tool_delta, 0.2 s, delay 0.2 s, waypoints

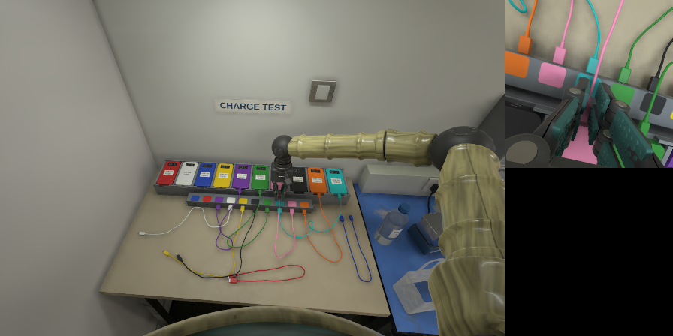R 112 791 643, 0 99 -13, -100 1 7, 11. Base. Camera 1675, 0 70 71, 100 0 0

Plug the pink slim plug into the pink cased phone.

R495500500500499500489 B500500500
